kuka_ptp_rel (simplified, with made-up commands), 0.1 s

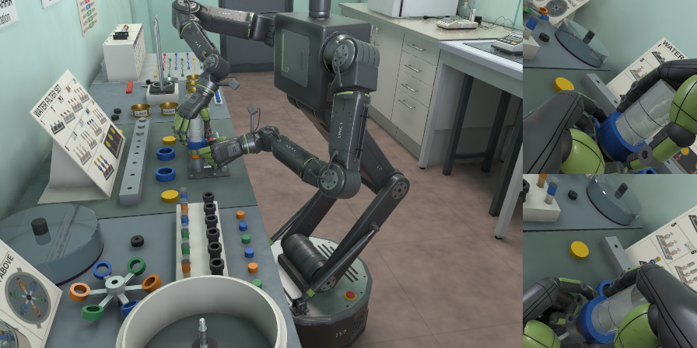R joints 103 29 -117 127 45 -64 94, 411 -39 892, 1 0 -100, 94 33 1, 63, tips 15 5 124, 21 84 125, 4 84 125, -12 84 121, -27 85 109. L joints 19 25 -76 117 -52 -68 160, 407 -37 859, 62 -76 -22, -77 -63 0, 27, tips 15 -18 124, 16 -77 125, 6 -43 65, -10 -41 58, -21 -41 52. Torso joints 390. Base. Camera 747 1131 1409, -38 -80 -47, -90 43 1

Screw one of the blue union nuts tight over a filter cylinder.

R: PTP_REL {A1 -0.03, A2 0.02, A3 -0.02, A4 0.05, A5 -0.07, A6 -0.02, A7 0.04}
R: GRIP(59.1)
R: SET_index({index_x 0.0, index_y -1.9, index_z 0.0})
R: SET_middle({middle_x 0.0, middle_y -1.9, middle_z 0.0})
R: SET_ring({ring_x 0.0, ring_y -1.9, ring_z 0.0})
R: SET_little({little_x 0.0, little_y -2.8, little_z -0.1})
L: GRIP(12.5)
L: SET_ring({ring_x 0.1, ring_y -0.7, ring_z -1.7})
